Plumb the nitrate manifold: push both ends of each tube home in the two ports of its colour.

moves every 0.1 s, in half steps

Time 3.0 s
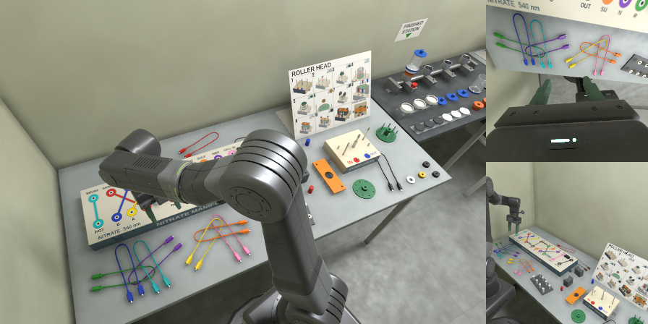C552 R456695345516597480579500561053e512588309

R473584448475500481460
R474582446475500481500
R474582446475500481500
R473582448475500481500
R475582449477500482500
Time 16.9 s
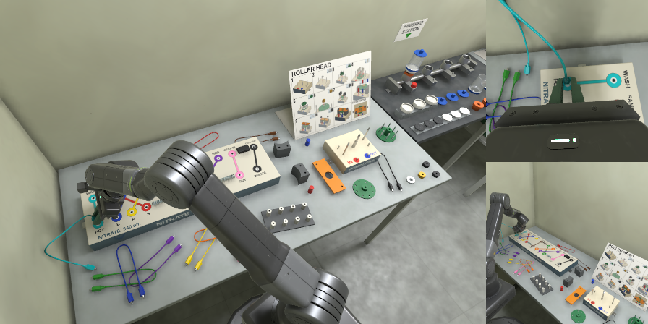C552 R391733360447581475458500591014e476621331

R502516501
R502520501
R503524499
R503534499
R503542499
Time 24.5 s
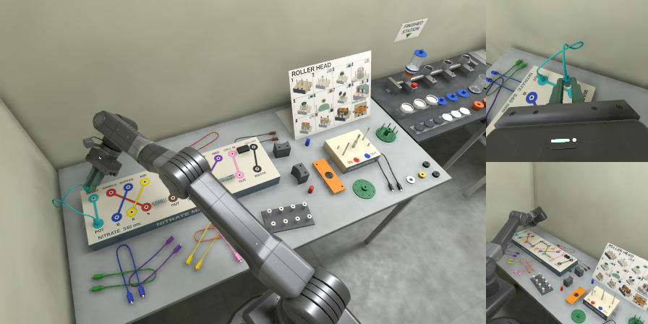C552 R382722382453558433420505560014e472660358

R496552509498498510500
R500526500
R503508499
R503498499
hold
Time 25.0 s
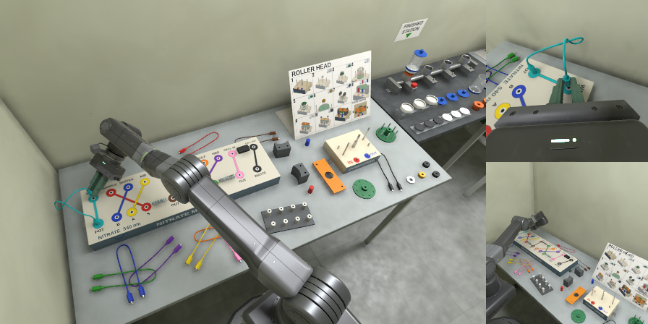C552 R381731384451554431419500558014e471667360

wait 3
R500504500
R499512502
R500518500
R503520499
R503526499
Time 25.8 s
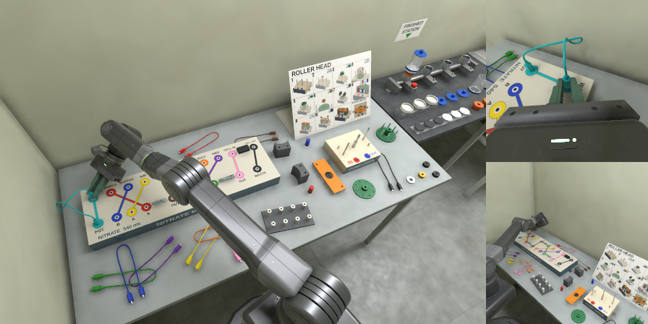C552 R381734384451553431419500558014e471670360

R503536499
R501544498
R501550498504500495500
R503544499
R503540499
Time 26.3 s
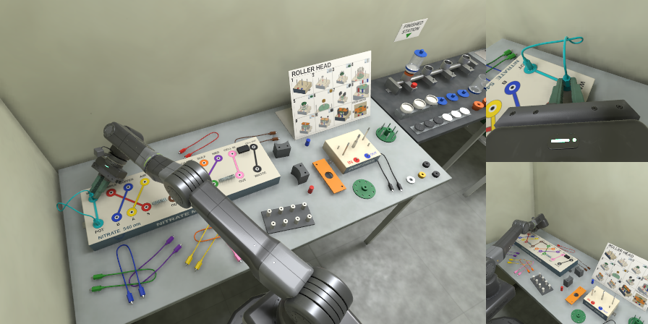C552 R381736384450551430418498558014e471675361

R503518499
R501498498
R503492499
R503492499
hold
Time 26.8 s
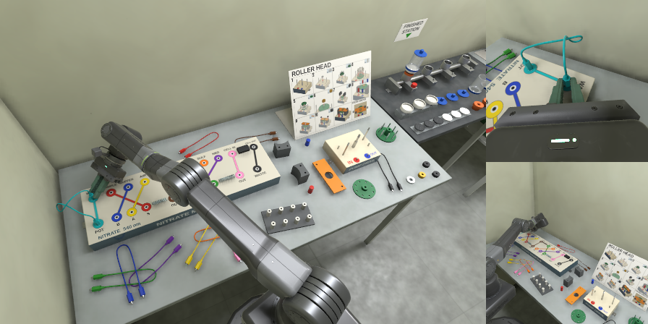C552 R380736384451554431418500558014e471672360

hold
R503494499
R503496499500500500510
hold
hold
hold
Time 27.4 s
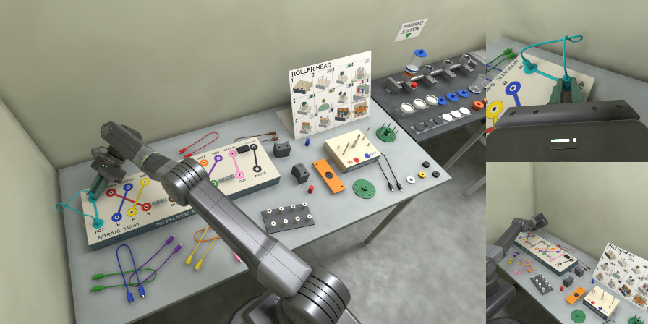C552 R380736384451554431419500558014e471671360

hold
hold
R506498502
R522482515499502497500
R537468526499504493500
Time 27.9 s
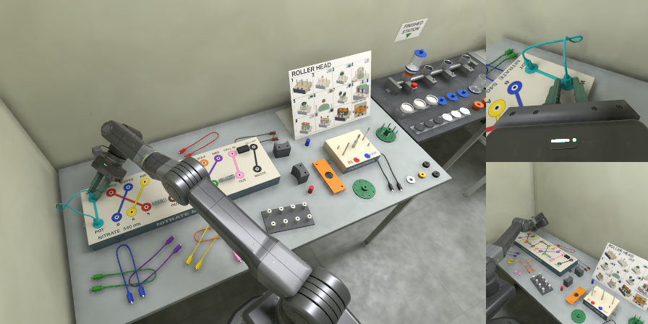C552 R382734385451554431419501558024e472670361

R544468509500512485500
R542480482500518474500
R537488467499520470500
R529498464498518469500
R526500463498518469500
